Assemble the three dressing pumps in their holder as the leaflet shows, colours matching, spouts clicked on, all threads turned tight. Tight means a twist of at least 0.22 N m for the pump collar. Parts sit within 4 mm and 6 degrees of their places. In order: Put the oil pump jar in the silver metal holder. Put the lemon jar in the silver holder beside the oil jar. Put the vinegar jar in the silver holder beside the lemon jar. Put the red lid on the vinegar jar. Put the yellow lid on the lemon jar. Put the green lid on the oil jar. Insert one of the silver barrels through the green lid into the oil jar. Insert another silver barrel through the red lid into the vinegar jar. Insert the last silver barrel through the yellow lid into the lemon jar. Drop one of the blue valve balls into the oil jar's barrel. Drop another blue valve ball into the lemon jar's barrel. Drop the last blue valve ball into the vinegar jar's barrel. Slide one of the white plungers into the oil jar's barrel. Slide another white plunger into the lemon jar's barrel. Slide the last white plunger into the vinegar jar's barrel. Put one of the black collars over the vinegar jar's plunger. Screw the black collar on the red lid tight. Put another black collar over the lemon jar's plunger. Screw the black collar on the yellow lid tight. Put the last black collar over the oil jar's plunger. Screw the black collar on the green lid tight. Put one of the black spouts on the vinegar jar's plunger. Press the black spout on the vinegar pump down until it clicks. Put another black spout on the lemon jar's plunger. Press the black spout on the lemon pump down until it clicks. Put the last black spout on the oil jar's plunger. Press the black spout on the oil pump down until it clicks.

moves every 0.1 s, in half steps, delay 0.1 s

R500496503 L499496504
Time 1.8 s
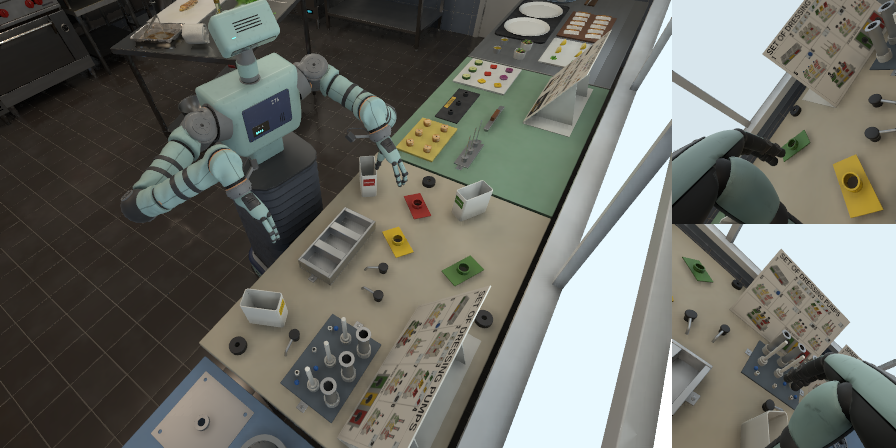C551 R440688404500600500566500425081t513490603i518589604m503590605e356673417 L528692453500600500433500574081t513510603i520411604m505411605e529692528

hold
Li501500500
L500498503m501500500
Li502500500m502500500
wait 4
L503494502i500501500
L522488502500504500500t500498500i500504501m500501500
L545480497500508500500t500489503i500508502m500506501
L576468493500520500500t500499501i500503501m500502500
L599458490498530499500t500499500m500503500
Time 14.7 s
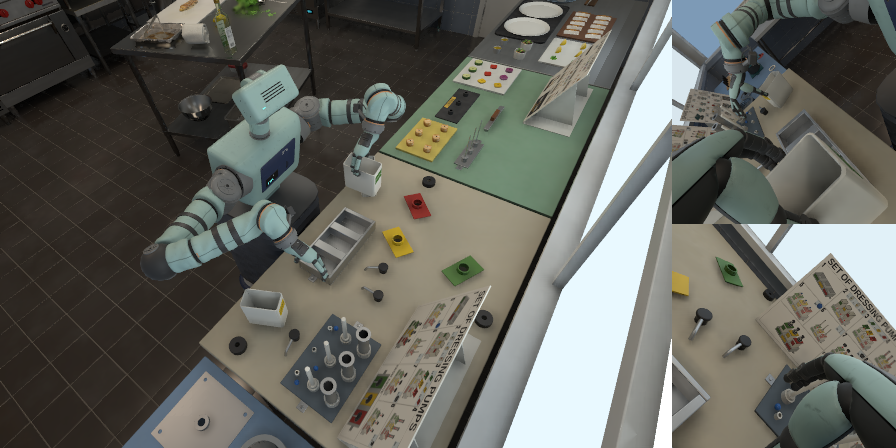C551 R468716389500600500584500445081t513490603i518589604m503590605e378683377 L505696462502599514551487585053t513493605i520428606m505428605e535693529

L463570450500506500500e485562446
L470558460500504500500
L477542472
L485528484497502500500
L492512493
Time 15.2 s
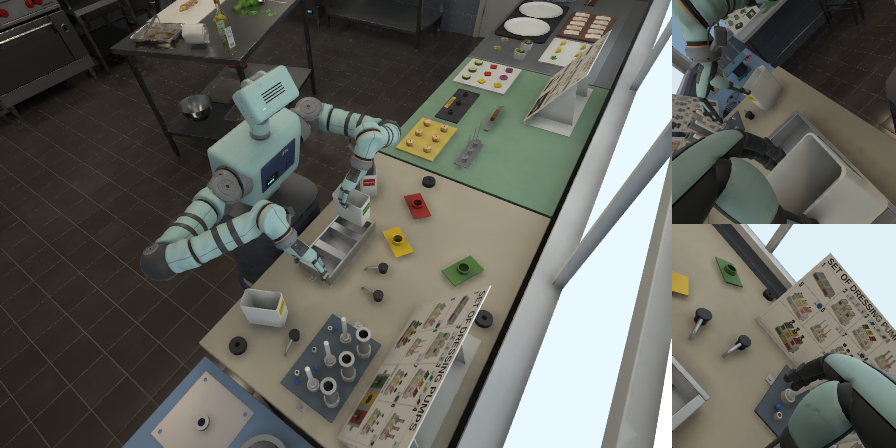C551 R468716389500600500584500445081t513490603i518589604m503590605e378683377 L497712450502599514555487582053t513493605i520428606m505428605e532705519

hold
hold
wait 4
L501496504
hold
hold
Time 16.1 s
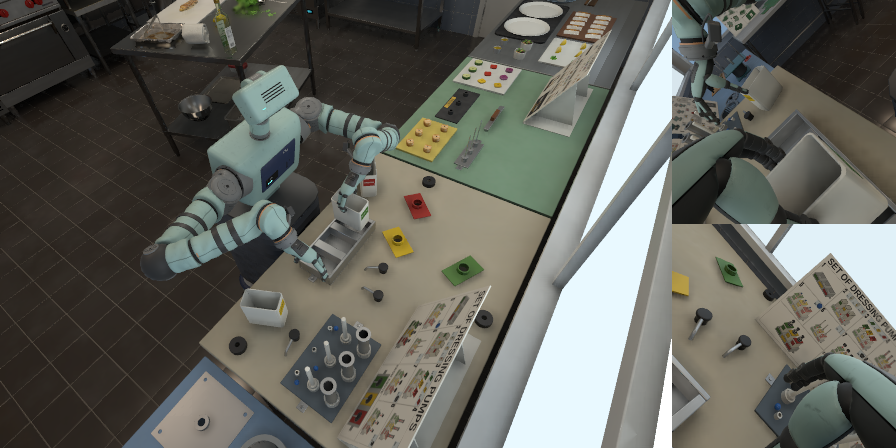C551 R468716389500600500584500445081t513490603i518589604m503590605e378683377 L497713449502599513556488582053t513493605i520428606m505428605e532705519

hold
Le504486505
Le511456522
Le513434530
L498496504e510426530
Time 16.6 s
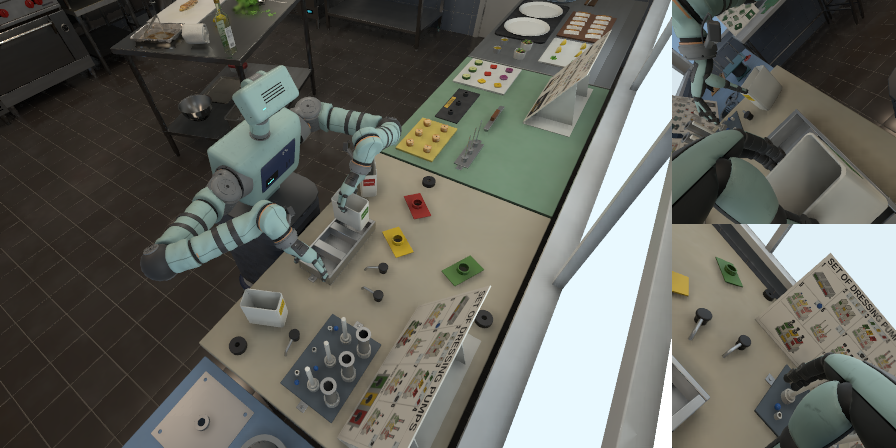C551 R468716389500600500584500445081t513490603i518589604m503590605e378683377 L497713449503599514556487582053t513493605i520428606m505428605e534697523

Le504422529
Le498424524
Le495442516
L501496502
hold
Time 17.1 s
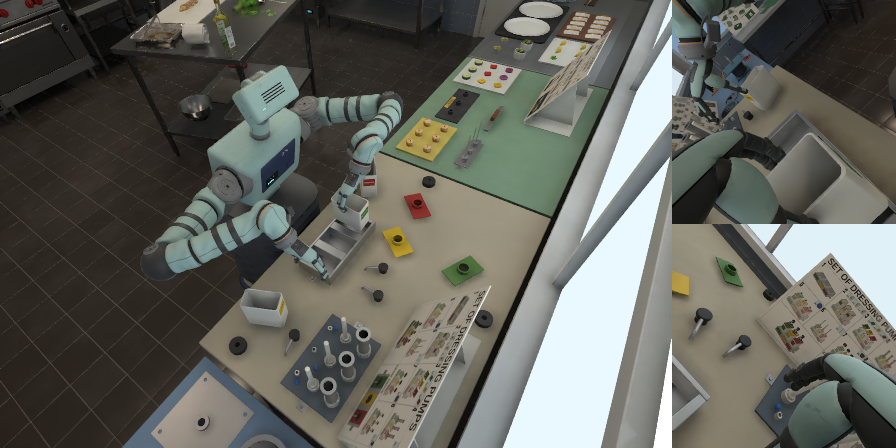C551 R468716389500600500584500445081t513490603i518589604m503590605e378683377 L497713449503599513556488582053t513493605i520428606m505428605e534680529

hold
hold
L502506506500502500500
L505514506
L504512505502502499500
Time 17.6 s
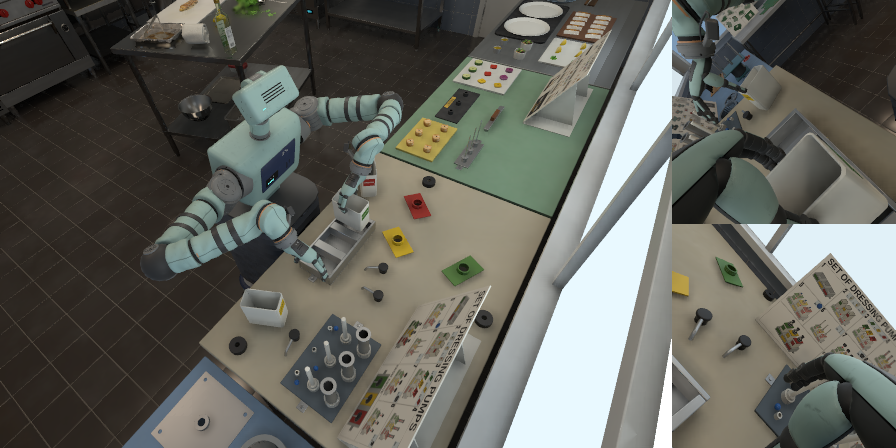C551 R468716389500600500584500445081t513490603i518589604m503590605e378683377 L497715449503599513556488582053t513493605i520428606m505428605e534681529

L502508503
L499502498500500500500
L499500496
L501498494
L500498497
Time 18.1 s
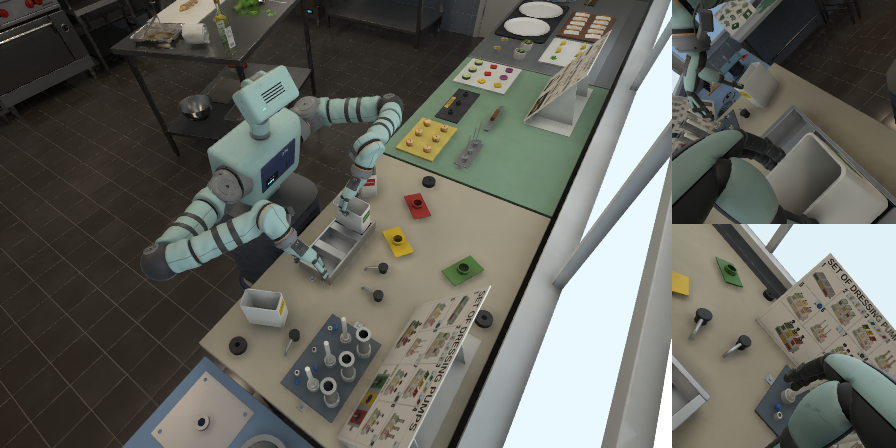C551 R468716389500600500584500445081t513490603i518589604m503590605e378683377 L498717448503599514557487581053t513493605i520428606m505428605e534683528

L500504503496500501500
L500510510493500500500
L500514517487500502500
L501522522482500503500
L501528522486500501500
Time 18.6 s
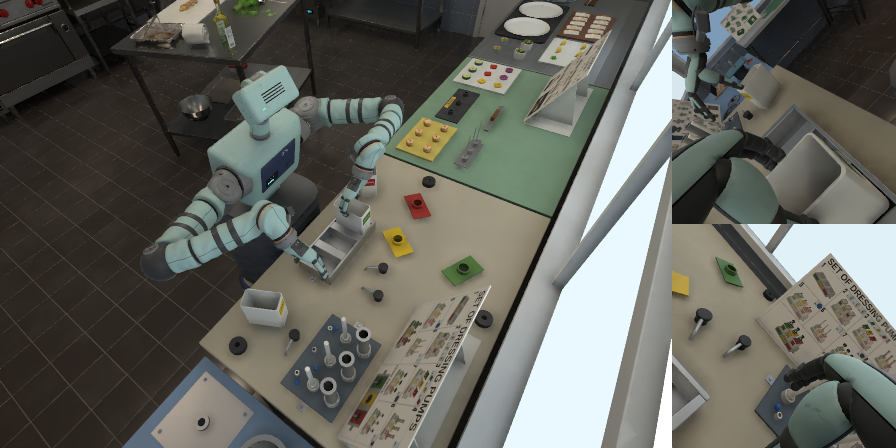C551 R468716389500600500584500445081t513490603i518589604m503590605e378683377 L498721450502600507557494582053t513493605i520428606m505428605e535686531

L499528516491500502500
L499524508
L500516503498500501500
L498506501
L500500503
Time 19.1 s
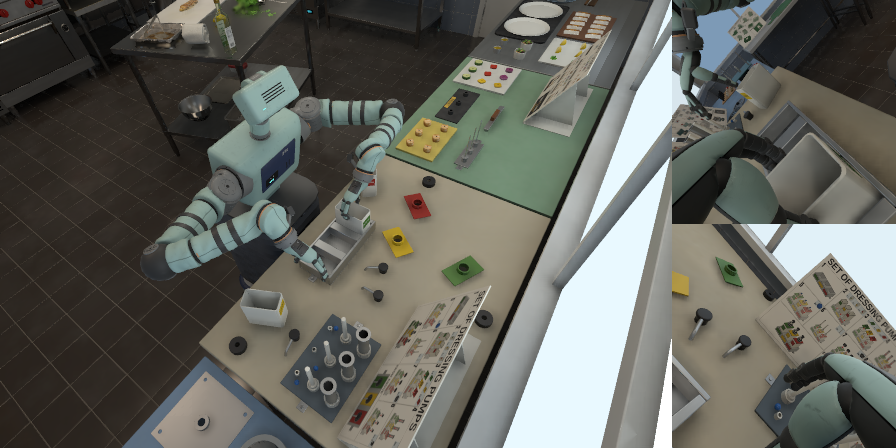C551 R468716389500600500584500445081t513490603i518589604m503590605e378683377 L498727452500600500557499582053t513493605i520428606m505428605e537694538

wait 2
L500500503t500485499i499505500m500510499
L500502503t500495500i500502500m500503500
L500500503t500501500i500499500m500499500
L500496503t500501500i500499500m500499500
Lt500501500i500498500m500498500
L500496503t500502500i500497500m500498500
Lt500502500m500498500
Lt500502500i500499500m500497500
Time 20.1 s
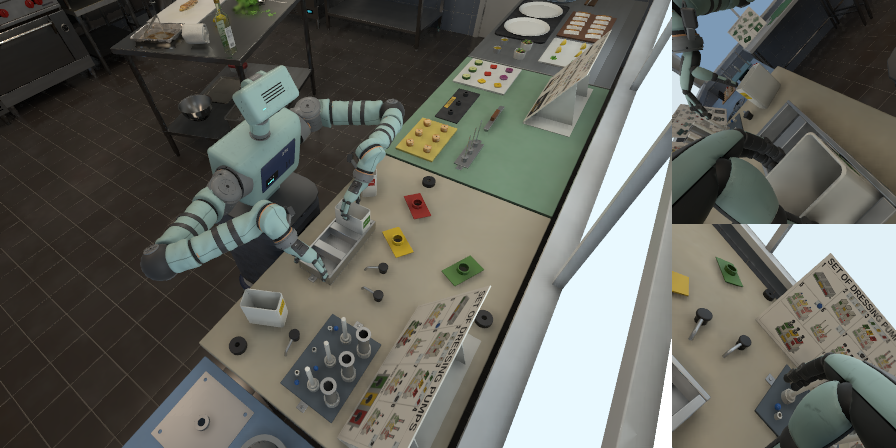C551 R468716389500600500584500445081t513490603i518589604m503590605e378683377 L498727452501600500557499582061t513497605i520424606m506424605e537694538

Lt500502500
Li500499500
hold
hold
Ri501500500m501500500
Ri502500500
Rm502500500
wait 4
R492476506t500502501i500496501m500497500 L497472502
R477456510500502500500t500504501i500495501m500498500 L502444506498498501500
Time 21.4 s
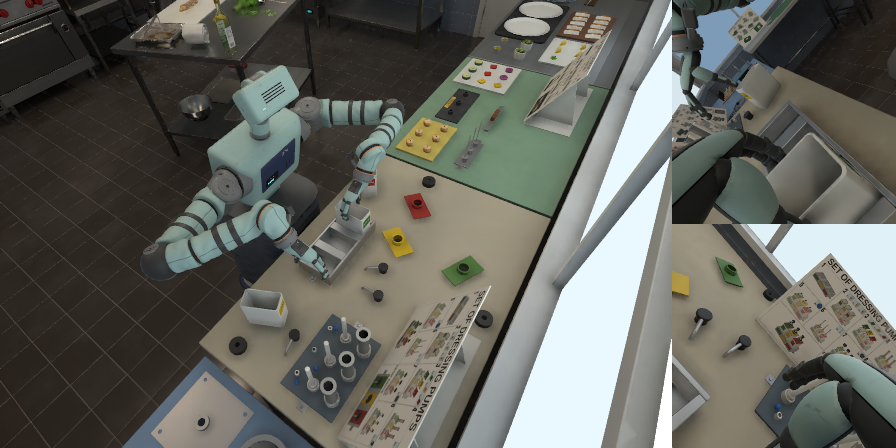C551 R467714389500600500584500445081t513490603i520588605m506589605e378682378 L498725452500600501557499582063t513498605i520423606m506422605e537692537

R444456519500518500500t500518504i500489503m500491501 L516430525494484502500
R413466528500538500500t500503501i500499500m500499500 L533428548489468506500
R402480523500558500500t500515502i500493501m500492500 L550438567488460507500
R405492506500572503500t500494499i500504499m500501500 L563456580486460505500
R424502482501578502500 L567468582485458506500
